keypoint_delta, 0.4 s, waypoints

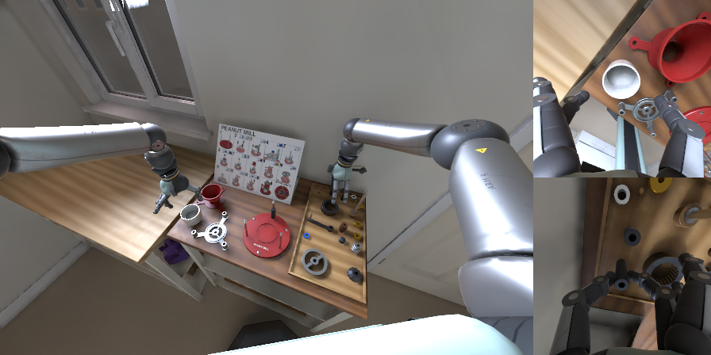R 313 616 545, 0 100 1, -3 2 -100, 13, tips 0 -17 144, 23 84 142, 0 14 146, -23 83 143. L -326 576 430, 1 100 0, 95 -1 31, 96, tips 0 58 145, 23 -99 132, 0 -56 146, -23 -102 129. Base. Camera 694, 0 71 70, 100 0 0

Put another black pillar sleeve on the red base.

R459456462500500485497499512t500512495i500494504m500481492r500495502 L500500500496500498504500501t500500500i500496496m500500500r500499500 B500500500
